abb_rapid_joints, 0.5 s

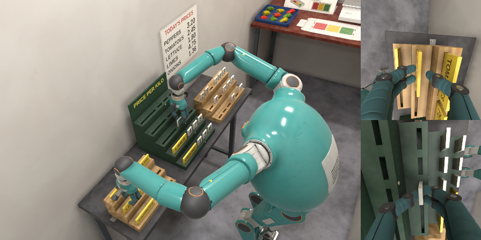R joints 133 32 -96 79 114 -79 -110, 509 45 149, 3 -1 -100, -100 -1 -3, 3, tips 0 -10 145, 12 10 146, -12 10 146. L joints 64 111 -47 97 -73 74 8, 453 526 133, 16 0 -99, 99 -1 16, 19, tips 0 19 145, 12 -17 147, -12 -17 146. Torso joints 416. Base. Camera -150 945 1191, 43 -59 -68, -85 -53 -7
T_ROB_R: MoveAbsJ [133.3,32.1,-95.8,79.2,114.3,-78.6,-110.1], vmax, fine, tool0;
T_ROB_R: g_MoveTo 3.0;
T_ROB_R: Set_thumb [0.0,-10.3,144.8];
T_ROB_R: Set_index [11.5,9.9,146.1];
T_ROB_R: Set_middle [-11.5,9.8,146.4];
T_ROB_L: MoveAbsJ [64.4,111.4,-47.1,96.8,-72.8,74.1,8.3], vmax, fine, tool0;
T_ROB_L: g_MoveTo 18.8;
T_ROB_L: Set_thumb [0.0,18.5,145.0];
T_ROB_L: Set_index [11.5,-17.4,147.2];
T_ROB_L: Set_middle [-11.5,-17.3,146.5];
Set_torso [415.5];
Set_base [0.0,0.0,0.0];

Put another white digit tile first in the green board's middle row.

T_ROB_R: MoveAbsJ [133.4,32.1,-95.7,79.2,114.3,-78.9,-110.1], vmax, fine, tool0;
T_ROB_R: g_MoveTo 11.2;
T_ROB_R: Set_thumb [0.0,-15.2,145.1];
T_ROB_R: Set_index [11.5,14.7,146.4];
T_ROB_R: Set_middle [-11.5,14.6,146.7];
T_ROB_L: g_MoveTo 19.2;
T_ROB_L: Set_thumb [0.0,18.6,145.0];
T_ROB_L: Set_index [11.5,-17.6,147.1];
T_ROB_L: Set_middle [-11.5,-17.4,146.4];
